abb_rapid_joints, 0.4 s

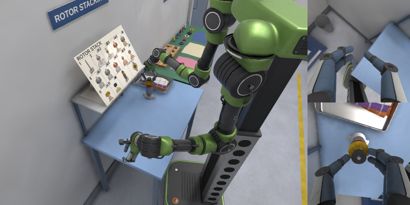R joints 41 0 98 27 -69 136, 440 -474 187, -1 0 -100, -100 0 1, 41, tips 0 -30 145, 12 28 146, -12 29 147. L joints 23 -13 125 50 -90 82, 464 262 302, 47 0 -88, 23 -97 12, 24, tips 0 21 146, 12 -20 147, -12 -20 146. Torso joints 833. Base. Camera 303 767 1153, 6 -71 -70, -99 -10 2
T_ROB_R: MoveAbsJ [41.2,0.5,97.7,26.7,-68.6,135.8], vmax, fine, tool0;
T_ROB_R: g_MoveTo 41.2;
T_ROB_R: Set_thumb [0.0,-29.7,145.3];
T_ROB_R: Set_index [11.5,28.4,146.1];
T_ROB_R: Set_middle [-11.5,28.8,146.9];
T_ROB_L: MoveAbsJ [22.6,-13.2,124.7,50.0,-90.3,82.5], vmax, fine, tool0;
T_ROB_L: g_MoveTo 24.1;
T_ROB_L: Set_thumb [0.0,21.2,145.7];
T_ROB_L: Set_index [11.5,-20.2,146.9];
T_ROB_L: Set_middle [-11.5,-19.6,146.5];
Set_torso [832.9];
Set_base [0.0,0.0,0.0];

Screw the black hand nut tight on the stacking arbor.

T_ROB_R: MoveAbsJ [44.3,6.6,90.3,39.5,-90.7,100.1], vmax, fine, tool0;
T_ROB_R: g_MoveTo 41.5;
T_ROB_R: Set_thumb [0.0,-30.0,145.9];
T_ROB_R: Set_index [11.5,28.3,146.0];
T_ROB_R: Set_middle [-11.5,28.4,146.5];
T_ROB_L: Set_thumb [0.0,20.8,145.7];
T_ROB_L: Set_index [11.5,-20.3,146.8];
T_ROB_L: Set_middle [-11.5,-19.1,146.4];
Set_base [0.1,0.1,0.0];
